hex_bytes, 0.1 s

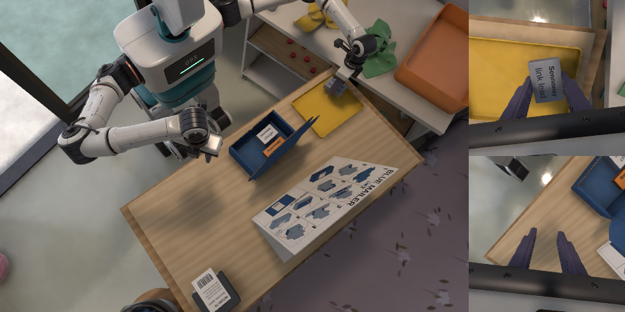R -65 891 281, 0 100 0, 95 0 -30, 40. L 472 1054 644, 0 100 0, 63 0 78, 53. Base. Camera 1113, 4 95 30, 100 -5 0

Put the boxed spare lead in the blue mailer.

800800800800800800AF58C271C7848057F381BA9A800800800
